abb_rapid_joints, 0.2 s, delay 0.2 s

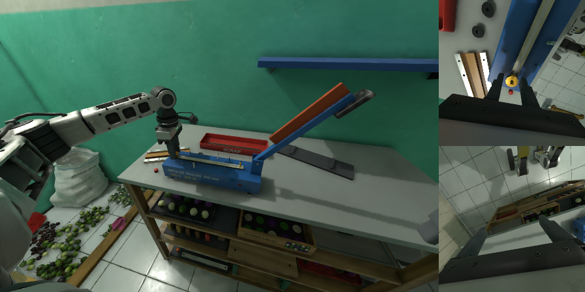R joints 129 66 -102 125 -64 100 -120, 319 -250 221, 0 0 -100, 0 100 0, 110. L joints 80 61 -74 89 85 -97 134, 474 361 91, 0 0 -100, -96 -29 0, 34. Torso joints 383. Base. Camera 122 34 425, 77 32 -56, 38 -93 0
T_ROB_R: MoveAbsJ [128.8,65.8,-102.2,125.1,-63.8,99.9,-120.2], vmax, fine, tool0;
T_ROB_R: g_MoveTo 110.0;
T_ROB_L: MoveAbsJ [79.9,61.0,-73.5,89.0,85.0,-97.3,134.0], vmax, fine, tool0;
T_ROB_L: g_MoveTo 34.2;
Set_torso [382.6];
Set_base [0.0,0.0,0.0];

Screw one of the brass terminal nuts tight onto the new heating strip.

T_ROB_R: MoveAbsJ [128.7,65.9,-102.3,125.2,-64.0,99.8,-120.2], vmax, fine, tool0;
T_ROB_L: MoveAbsJ [79.8,61.1,-73.6,89.1,84.8,-97.0,157.3], vmax, fine, tool0;
T_ROB_L: g_MoveTo 0.2;
Set_torso [384.0];
Set_base [0.2,-0.1,0.0];
